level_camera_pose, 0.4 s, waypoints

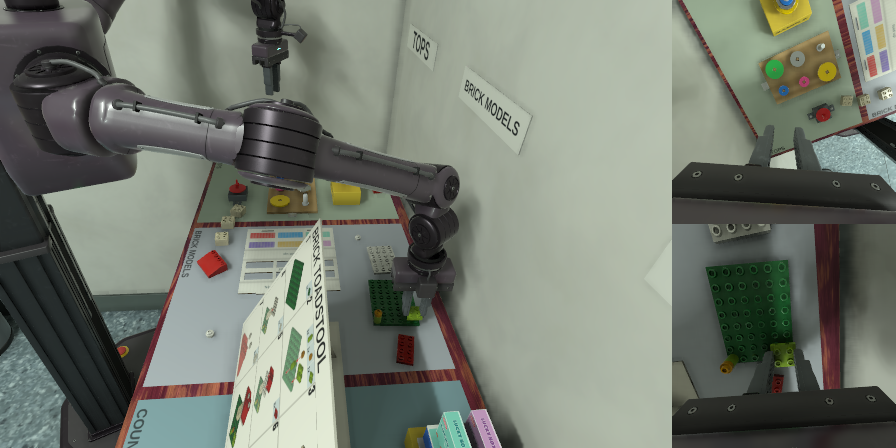R 185 604 538, 0 100 0, 100 0 3, 24. L -161 349 1095, 0 100 0, -39 0 -92, 25. Base. Camera 642, 2 59 80, 100 -4 0
R546651384500600500600500503024 L460587524500600500461500408025 B500500500

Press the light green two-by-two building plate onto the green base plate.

R546651385500600499600500503000
